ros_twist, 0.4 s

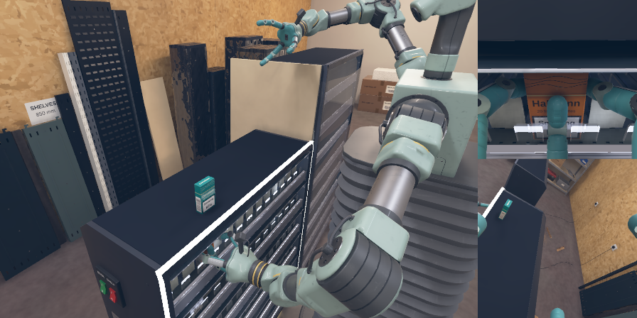R 525 -50 527, 23 93 -29, 97 -21 12, 142, tips 0 -82 147, 71 41 147, -71 41 147. L 438 456 49, 100 -4 -8, 0 -87 49, 40, tips 0 37 147, 32 -21 149, 8 5 130. Camera 57 902 616, 48 -76 -45, -85 -53 0

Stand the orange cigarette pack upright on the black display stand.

right_twist: {linear: {x: 0.000, y: 0.001, z: 0.000}, angular: {x: 0.00, y: 0.00, z: 0.00}}
right_gripper: {position: 0.142}
right_thumb: {thumb_x: 0.000, thumb_y: 0.000, thumb_z: 0.000}
right_index: {index_x: 0.000, index_y: 0.000, index_z: 0.000}
right_middle: {middle_x: 0.000, middle_y: 0.000, middle_z: 0.000}
left_twist: {linear: {x: -0.015, y: 0.001, z: 0.012}, angular: {x: -0.03, y: -0.55, z: 0.01}}
left_gripper: {position: 0.024}
left_thumb: {thumb_x: 0.000, thumb_y: 0.000, thumb_z: 0.000}
left_index: {index_x: 0.000, index_y: 0.000, index_z: 0.000}
left_middle: {middle_x: 0.000, middle_y: 0.000, middle_z: 0.000}
